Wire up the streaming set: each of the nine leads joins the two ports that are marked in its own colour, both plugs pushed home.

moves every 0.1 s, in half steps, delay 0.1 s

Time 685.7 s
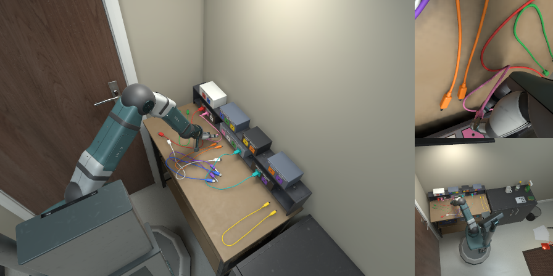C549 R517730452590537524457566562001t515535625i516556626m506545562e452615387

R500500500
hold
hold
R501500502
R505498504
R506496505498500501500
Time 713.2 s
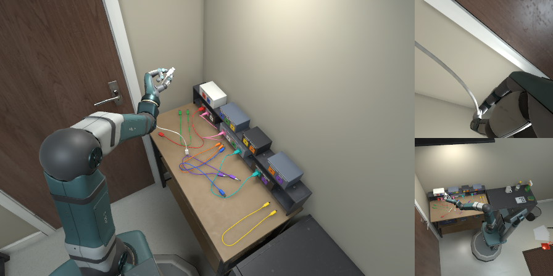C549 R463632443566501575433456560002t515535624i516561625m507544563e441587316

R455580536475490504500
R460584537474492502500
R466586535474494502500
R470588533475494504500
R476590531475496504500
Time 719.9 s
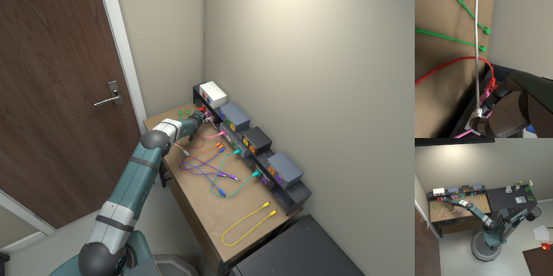C549 R506727481572556541451500587002t517536624i515561625m507545562e463645367

hold
hold
hold
Rt502530486i506470486
R516500508t502531485i506469485
R518500507
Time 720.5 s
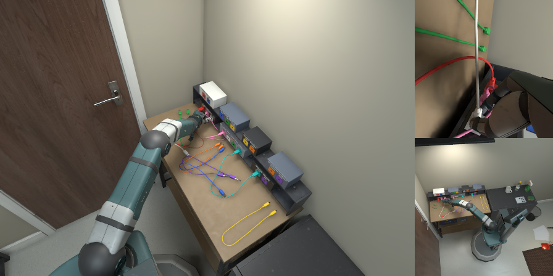C549 R506727481572556541451500587002t518536624i515561625m507545562e463645367

R518502507501502502500
R518502507
R519502508
R520502507
hold
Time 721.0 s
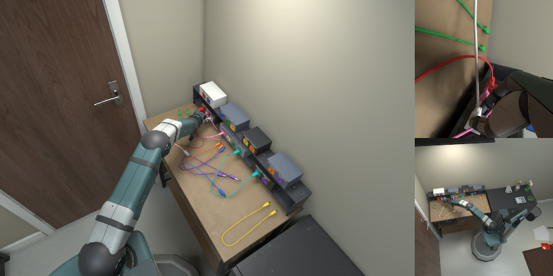C549 R507727482572557540451500587001t519537623i516562625m507545562e463645367

R520502507
hold
hold
hold
hold
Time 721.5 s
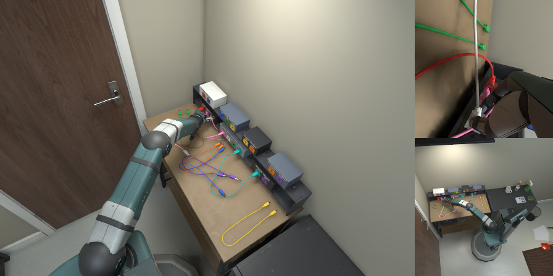C549 R508727482572557540451500587002t518537623i516562625m507545562e463646367

hold
R515502504
R510502500
R506502498
R505502496t500521491i503476490m500500503
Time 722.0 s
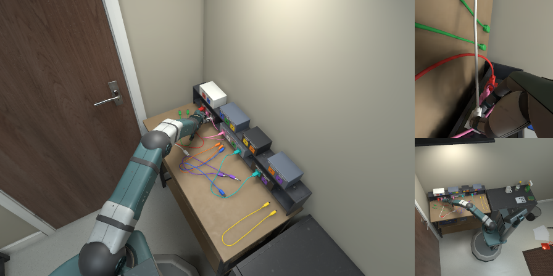C549 R507727482572557540451500587002t517537623i516562625m507545562e463645367

Rt499503498i501493497m500499504
R505502496t498490501i498505500m500499510
R499502496t497488501i497506500m499500507
R491500492500500500500t498488501i498506500m499500506
R482498486500498500500t499494500i498504500
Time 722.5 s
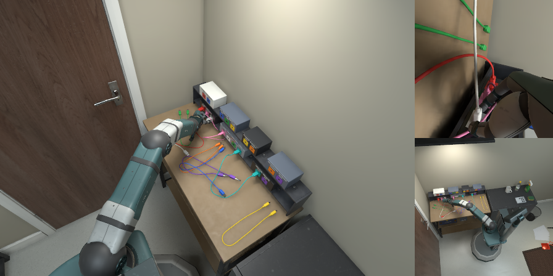C549 R507727481572557541451499587015t515526624i516568625m506544572e463644367

R465498474500496500500t500499500i499501500m500500503
R451494462500494500500m500500503
R448486457500494500500m500500503
R450476457498496501500t500498500i500501500m500500501
R452464463500500510500m500500499
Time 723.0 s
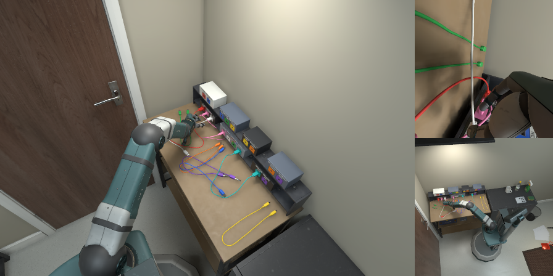C549 R495724471570557544447499585017t515525624i515570625m506543575e458631363

R447456472502504519500m500500499
R444456482502510533500
R446462491503518548500
R450468500504524555500
R455472504503528558500
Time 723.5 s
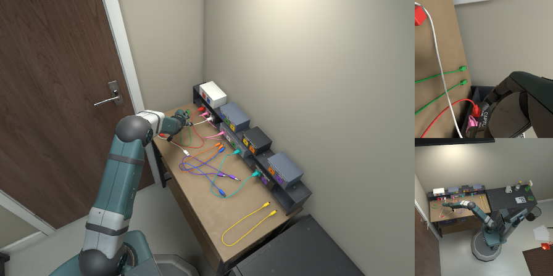C549 R478714466549579537466479591019t515523624i515570625m506543574e452619357

R460478507503530558500
R462484509502530556500
R466490511502532556500
R468494511502534556500
R470496513501534554500
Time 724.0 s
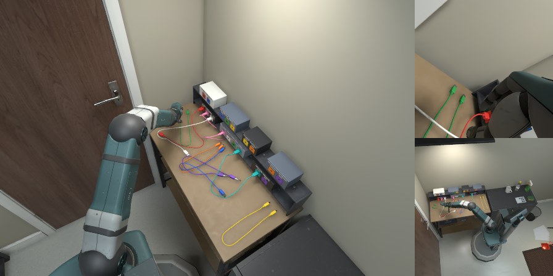C549 R467711468512595529509470595019t515523624i515570625m506543574e450617356

R471500512502536553500
R471506512502536553500
R472512513501536552500
R475516514499534548500
R477520512500532543500
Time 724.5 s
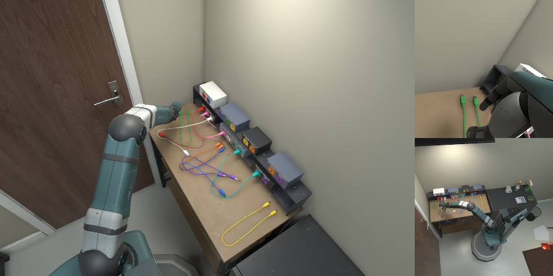C549 R459713472479593530548483586019t515523624i515570625m506543574e448620358

R480524513500528537500
R481530512500526533500
R483540510499520526500
R487546510499512516500
R494530505500506507500
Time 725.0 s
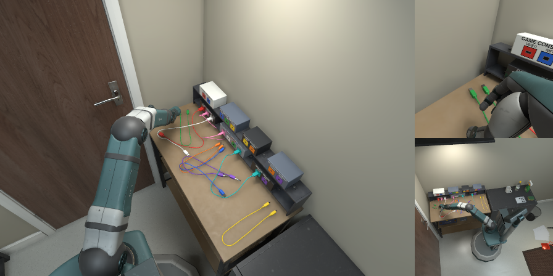C549 R454723475462585536567499574019t515523624i515570625m506543574e447627363

R498508501
R500500500500500500500
R500500500
B499500500
B493500500
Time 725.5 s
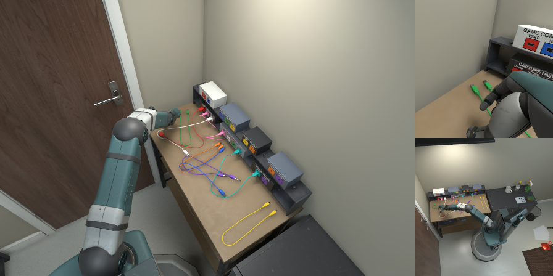C549 R453724475461585536568500573019t515523624i515570625m506543574e447628363

B481500500
B467500500
B455500500
B446500500
B441500500
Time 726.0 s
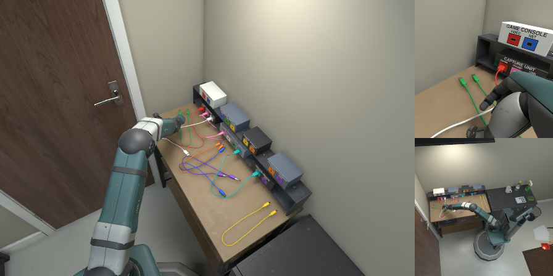C549 R464724459461585536568500573019t515523624i515570625m506543574e457628347

B439500501
B440500501
B445500500
B454500500
B464500500
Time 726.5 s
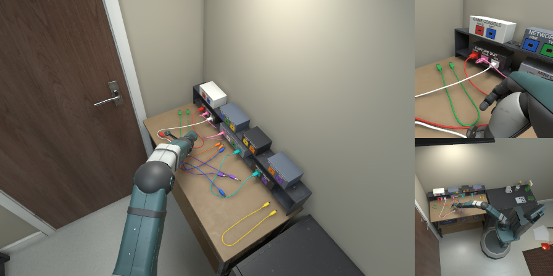C549 R480723432461585536568500574019t515523624i515570625m506543574e473628321

B477500500
hold
hold
hold
hold
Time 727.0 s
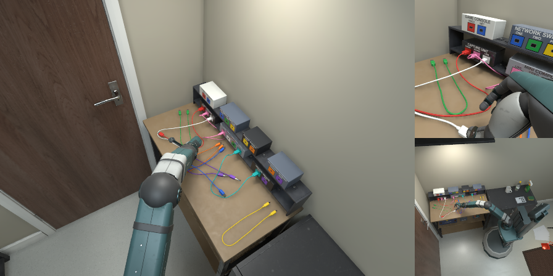C549 R482724428461585536568500574019t515523624i515570625m506543574e476628316

hold
hold
hold
hold
R493522508500498500500
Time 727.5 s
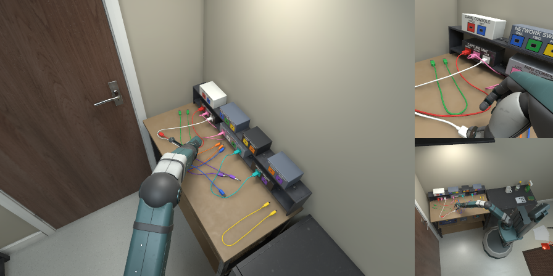C549 R483724428461585536568500574019t515523624i515570625m506543574e476628316

R486544515499496498500
R485554516
R487548512499498498500
R492540506499498498500
R495532504
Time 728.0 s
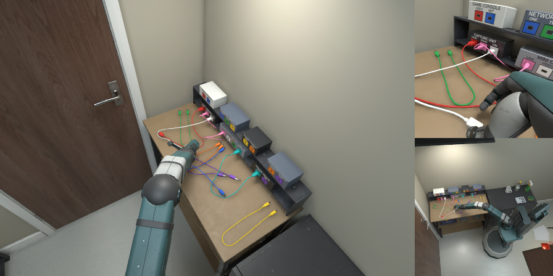C549 R479736431461586534566500576019t515523624i515570625m506543574e475638321

R498524501500500500500
R500516500
R500508500
hold
R500502500t500505500i500495500
hold
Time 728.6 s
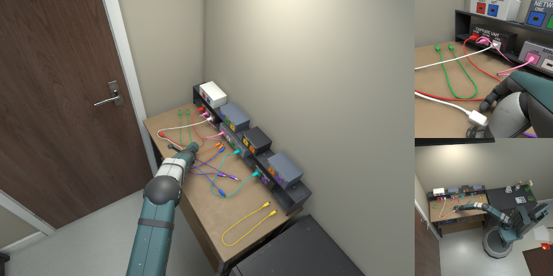C549 R479740431461586534565500576019t515523624i515570625m506543574e475641322

Rt500505500i500495500
Rt499504500i500495500
Rt499504500i500495500
Rt499504500i500494500
Rt500505500i501494500
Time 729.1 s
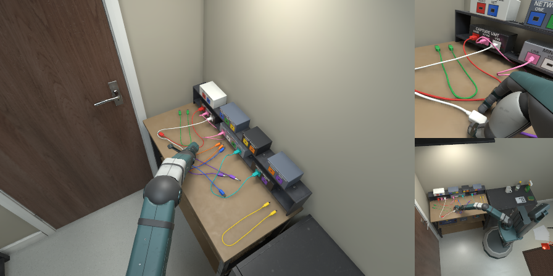C549 R479740431461586534565500576009t516529624i515563626m506543574e475641322

Ri501494500
Rt499501499i500498499
Rt500506498i501494498m500500499
Rt500511497i501489496m500500497
Rt500514496i502487495
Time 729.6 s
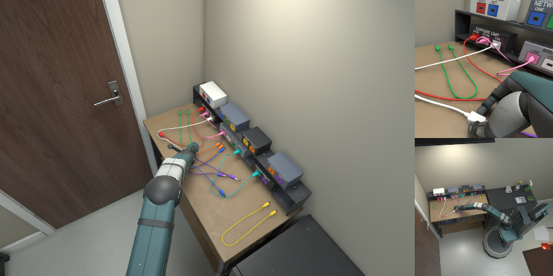C549 R479740431461586534565500576006t516530624i516559626m506544574e475641322

Rt500510497i501492497m500500497
Rt500511497i501491497m500500497
Rt501512497i502490497m500500497
Rt500508498i501493498m500500497
Rt500505499i501495499m500500497
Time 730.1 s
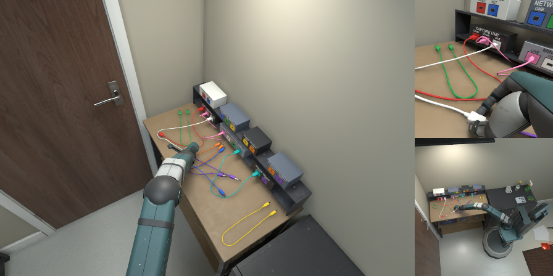C549 R479740431461586534565500576005t516531624i516558625m506544569e475641322

R500500500499498498500m500500497
R498500504490486487500t500504499i501496499
R495500506483474478500t499503499
R489500506482466473500m500500501
R488502504484464472500
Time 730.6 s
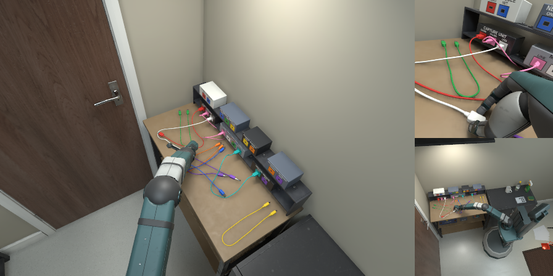C549 R478740432469593519552499585006t516531624i516559626m506544566e475642323

R487502502484462472500
R484502502487462472500
R483502500491462472500
R482502499494460472500t501504499m500500501
R480502500494460472500t501505499
